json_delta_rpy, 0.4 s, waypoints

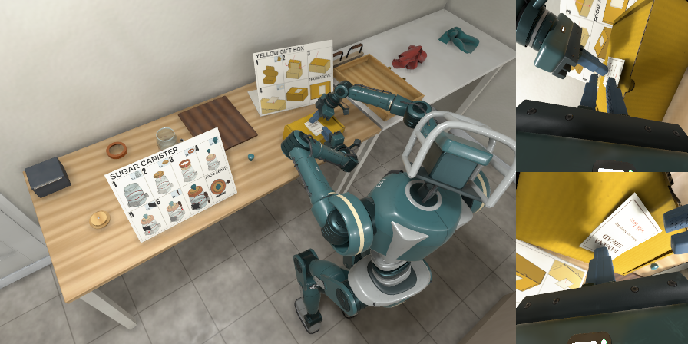R 633 -9 108, 15 40 -90, -93 36 0, 0. L 541 -21 126, 99 -2 -16, -16 -4 -99, 15. Base. Camera -230 644 1159, 52 -25 -82, -34 -94 7

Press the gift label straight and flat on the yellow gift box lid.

{"right": {"position": {"x": -13.1, "y": -4.3, "z": 9.6}, "rotation": {"roll": -0.1, "pitch": 0.1, "yaw": 0.0}}, "left": {"position": {"x": -23.4, "y": 0.9, "z": 9.5}}, "base": {"forward": -0.1, "left": -0.1, "turn_left": 0.0}}
